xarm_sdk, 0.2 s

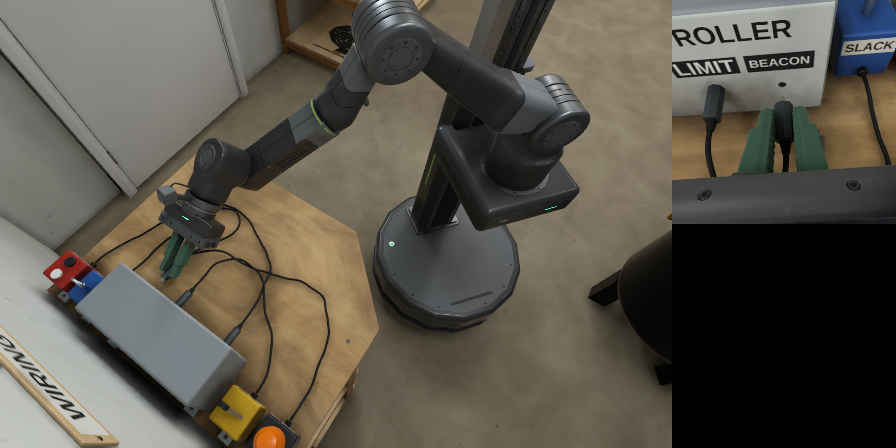R 139 -813 53, 54 -65 -54, -77 -64 0, 14. Base. Camera 508 -586 733, -47 13 -87, 28 96 -1
arm.set_servo_cartesian([139.2, -813.2, 52.5, 179.7, -57.5, -50.3])
arm.set_gripper_position(107)
base.move(0.0, 0.0, 0.0)

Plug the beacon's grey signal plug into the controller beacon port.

arm.set_servo_cartesian([143.9, -817.7, 52.9, 180.2, -57.0, -51.2])
arm.set_gripper_position(2)
base.move(-0.1, 0.2, 0.0)
